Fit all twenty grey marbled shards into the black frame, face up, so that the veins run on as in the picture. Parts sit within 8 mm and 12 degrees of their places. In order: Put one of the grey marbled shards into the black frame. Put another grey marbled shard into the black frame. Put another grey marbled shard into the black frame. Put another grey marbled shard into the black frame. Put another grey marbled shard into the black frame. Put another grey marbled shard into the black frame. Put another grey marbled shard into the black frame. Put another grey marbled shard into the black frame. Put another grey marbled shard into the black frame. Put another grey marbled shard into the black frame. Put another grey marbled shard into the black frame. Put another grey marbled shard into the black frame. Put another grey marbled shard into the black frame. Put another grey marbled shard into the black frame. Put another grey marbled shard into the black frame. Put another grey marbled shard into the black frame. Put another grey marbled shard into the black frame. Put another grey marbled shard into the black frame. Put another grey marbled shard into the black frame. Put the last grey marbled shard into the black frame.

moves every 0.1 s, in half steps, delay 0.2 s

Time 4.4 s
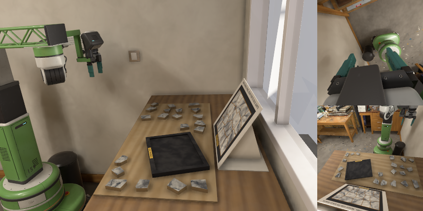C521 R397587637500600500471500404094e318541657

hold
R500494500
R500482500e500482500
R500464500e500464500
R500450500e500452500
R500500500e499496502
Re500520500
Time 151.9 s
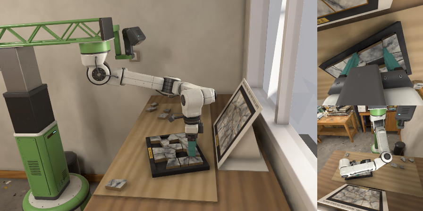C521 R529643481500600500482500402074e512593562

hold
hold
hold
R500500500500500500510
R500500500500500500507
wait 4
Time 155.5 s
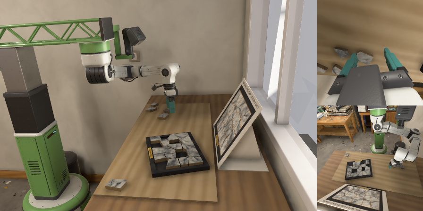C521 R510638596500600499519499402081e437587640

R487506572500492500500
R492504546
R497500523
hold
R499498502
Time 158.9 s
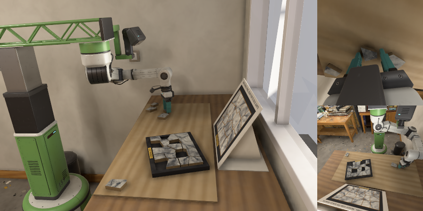C521 R506648615500600500526500403056e427591640

R500500500500500500460
R500500500500500500490
R500500500500500500490
R498488499500500500490
R498468499e502478505
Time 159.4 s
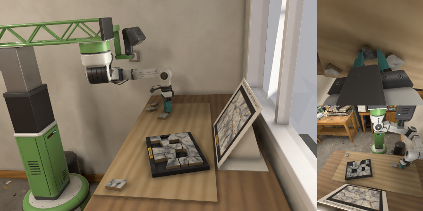C521 R506648615500600500526500403040e427591640

R500454496e503470508
R500450491
R498458470500502500500
R495468439
R494482407500504500500
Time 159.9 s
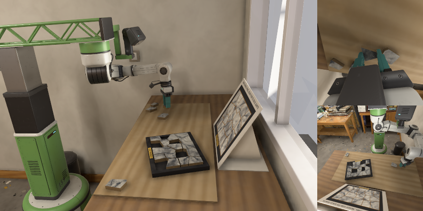C521 R506638613500600500526500403040e428585641

R493492386500504500500e553506493
R492498376500504500500e566508489
R491500374499504502500e579514482
R492500372497506501500e589494481
R492500372498506499500e601480474
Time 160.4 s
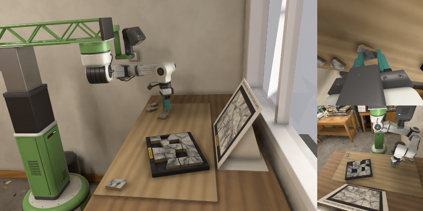C521 R504636584500600501522501403040e443587639

R491498374500504500500e609490464
R491500374499504502500e612510449
R491500374497506501500e613514434
R491502374498506499500
R493504375
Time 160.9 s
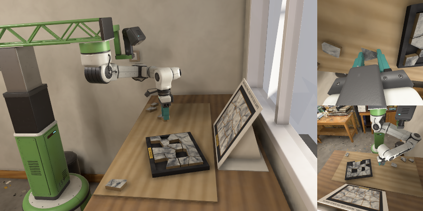C521 R502636551499600500518500402040e472586627

R493506379500504500500
R492508393500504500500e588496413
R493506413498504499500e570472426
R496502442e545474447
R499500468
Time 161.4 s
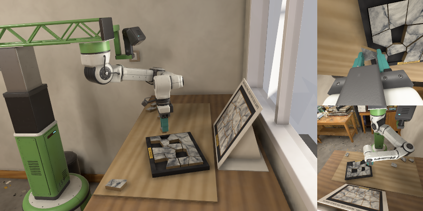C521 R500638523500600501514501401040e497586604

R498498486
hold
hold
R500500500
hold
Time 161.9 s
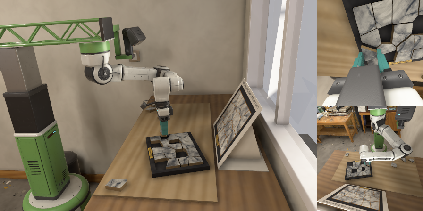C521 R500638518500600500514500401040e500585600

hold
R500504500500502500500
R500508500502502501500
R500512500
R500514500
R500516500
R500516500
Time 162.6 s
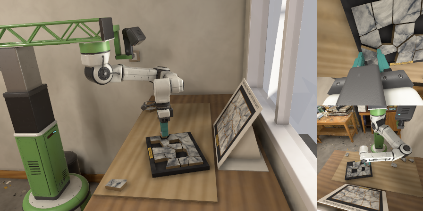C521 R500640518500600501513501401040e500587600

R500514500
R499510502
R499506502
R500504500
hold
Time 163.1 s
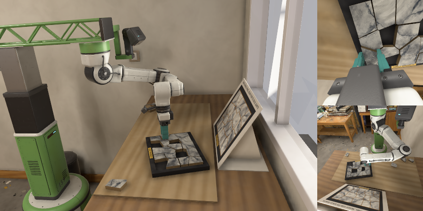C521 R500643518500600500513501401040e499589600

hold
hold
R500500500500500500510
R500500500500500500508
hold
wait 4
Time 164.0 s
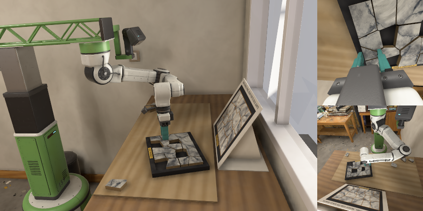C521 R500644518500600501513501401048e499589600

hold
R500488500500500500520
R499476502
R499472506500502500500
R495474518500504500500
R493480548500506500500e472480546
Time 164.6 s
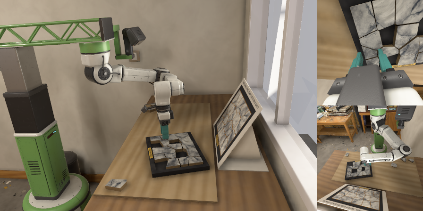C521 R500641518500600501513501401048e499587601

R490486580500510500500e444478583
R488494611500514500500e412480605
R487498626500518500500e387482610
R483500633500518500500e367480609
R483500633500518500500e359474594
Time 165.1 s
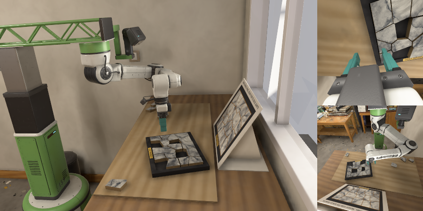C521 R498637537500600500504500400068e482582621

R483500633500518500500
R485498634500518500500
R485498634502518501500
R485500634502518501500
R485500634502518501500e370472521
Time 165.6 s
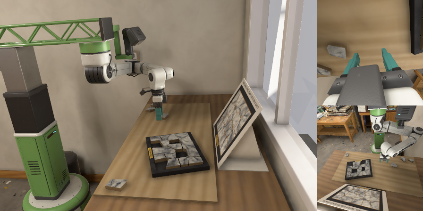C521 R494637572500600500488500401068e443576641

R483500633500518500500e384474508
R484498631500518500500e395476502
R486500632501518498500e412484495
R485502634501518498500e428486492
R485504634502520501500
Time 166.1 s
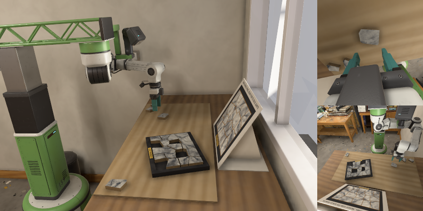C521 R489637606500600500472500404068e414571643

R485510630502518501500
R487512621500518500500
R488510602500514500500
R492506577501512498500e492498498
R494504546
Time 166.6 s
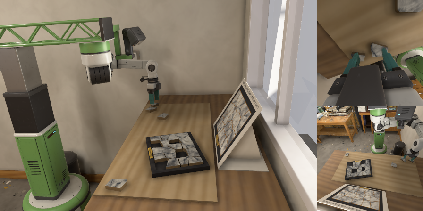C521 R485639639500600499458499409068e403571641

R497500523
R501500507502502501500
hold
R500500500
hold
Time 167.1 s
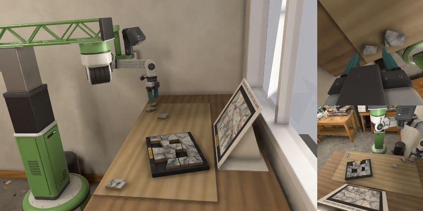C521 R484640648500600500453500412068e403570641

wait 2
R500508500
R498518499500498500500
R499528497
R500530500
R500528500
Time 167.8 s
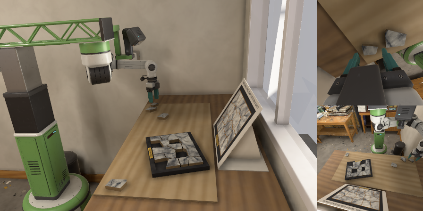C521 R484642648500600500454500411068e403572641

R500522500
R501512498
R501506498
hold
hold
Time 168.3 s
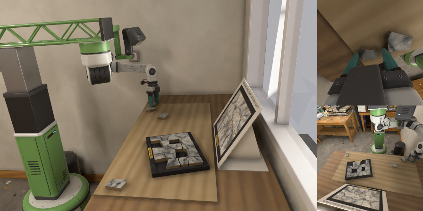C521 R484648648500600500454500411068e403575641

hold
R500500500500500500460
R500500500500500500460
R500500500500500500460
hold
R500498500500500500460
R500498500500500500460
R500498500500500500490
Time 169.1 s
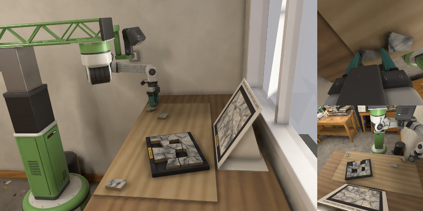C521 R484648648500600500454500411053e403576641

R498500499500500500490
R498488499500500500490
R500468500
R502452496
R501450489500502500500e501464503
R505458469500506500500
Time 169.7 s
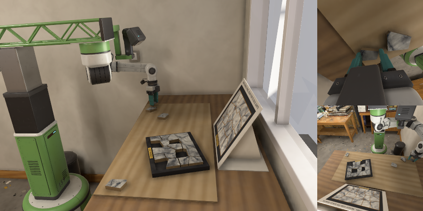C521 R484644648500600500454500411052e403573641

R511470436500510500500
R518482404500514500500
R523490381500518500500
R524496371499520502500e552502509
R524500366499520502500e562502510
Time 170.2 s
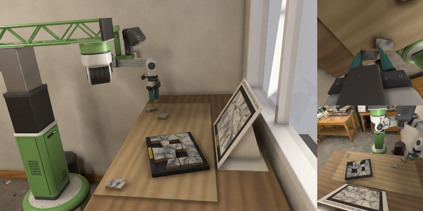C521 R487636633500600501447501415052e407569642

R524500366498520499500e575500507
R524500366498520499500
R523500368498520499500
R526498367500520500500
R523500368500520500500
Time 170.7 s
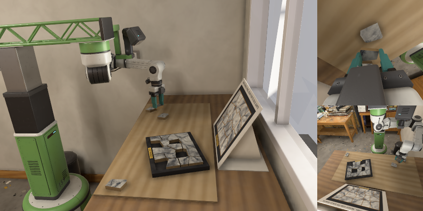C521 R494636598500600500433500426052e428570643

R524500366499520502500e636544467
R523500368497520501500e632562453
R524500366498520499500e638550438
R523498368500520500500
R525500369500520500500
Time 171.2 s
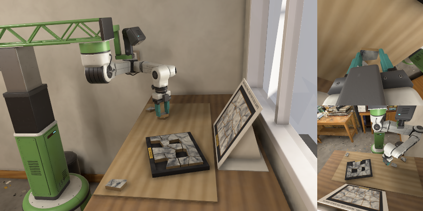C521 R500636564500600500420500440052e463580634

R525500369498520499500
R524502366498520499500
R523504368500520500500e606502386
R523506372500520500500e592498383
R520506387498518499500
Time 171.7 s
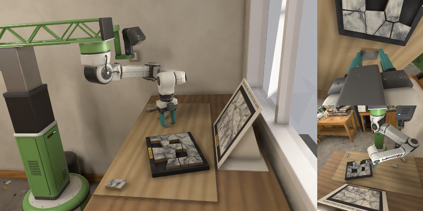C521 R507636530499600500411500455052e495583608

R515504409498514499500
R511502438498510499500
R507500465
R503500486
hold
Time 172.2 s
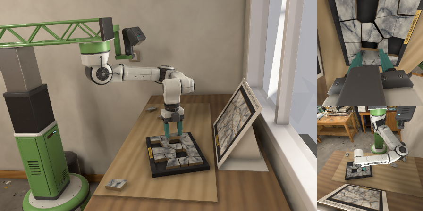C521 R511638506500600500406500467052e507583588

hold
R500498500501502498500
hold
R500500500500500500500
hold
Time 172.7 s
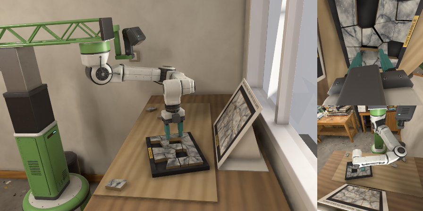C521 R511638505500600500405500468052e508583587

hold
hold
R499502502
R499506502
R500512500502498501500
R498514499
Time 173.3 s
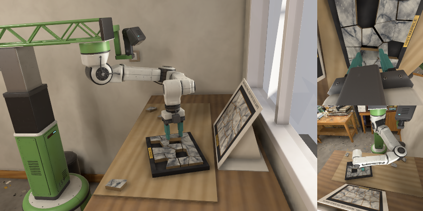C521 R511638505500600500406500467052e507584588

R498516499
R499516502
R500514500
R500512500
hold
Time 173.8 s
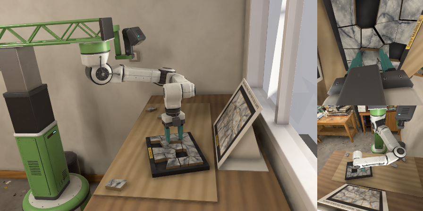C521 R511642505500600500406500466052e507586587

R500504500
hold
hold
hold
R500498500500500500510
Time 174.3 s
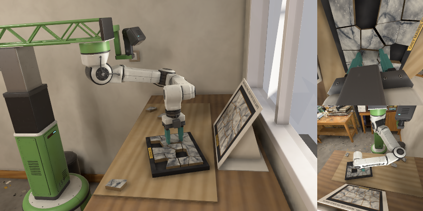C521 R511644505500600500406500466052e507587587

R500498500500500500507
hold
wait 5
R497488501500500500516
R497478501
R499474506e502482505
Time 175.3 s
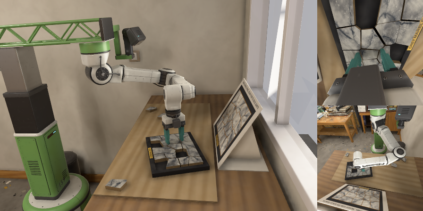C521 R511643505500600500406500466059e507587587

R496476516500496500500e497480519
R488480545500492500500
R481486576500486500500
R474492603500482500500
R468498619500478500500e420502612
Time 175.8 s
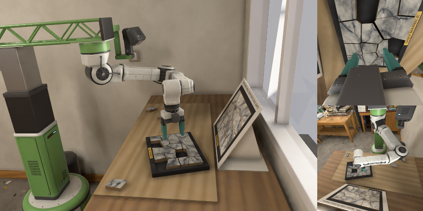C521 R509638512500600500407500463075e503583596

R467500625500478500500e404496617
R469500626500478500500e390494612
R469500626500478500500e379492604
R469500626502476501500
R467498625502478501500
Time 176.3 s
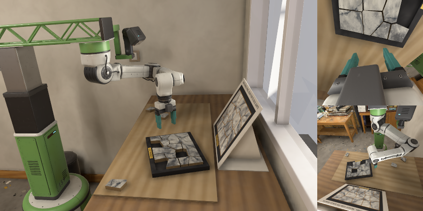C521 R501637542500600500416500446075e477583625

R467498625502478501500
R466500627500478500500
R469500626500478500500e349482539
R469500626500478500500e357478523
R469500626502476501500
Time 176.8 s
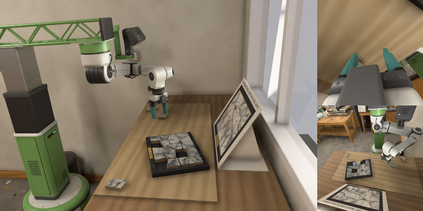C521 R493637575500600500429500430075e438580641

R466502627502476501500
R467504625500478500500
R469508621500478500500
R472512616500480500500
R476510595502482501500e445492489
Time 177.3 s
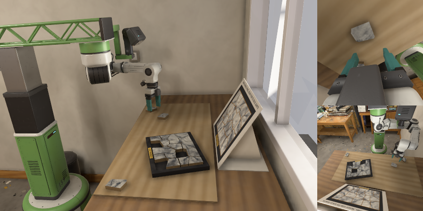C521 R484638607500600499444500417075e407577641

R480506573502486501500e463490492
R491502545
R495502522500496500500
R499500506
hold
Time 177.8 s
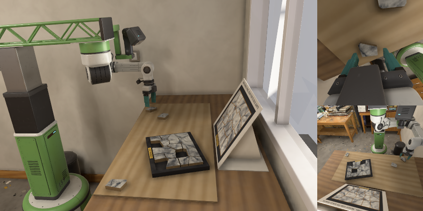C521 R479640627500600500455500411075e398576639

hold
R500500500
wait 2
R498508499
R498518499
R500526500
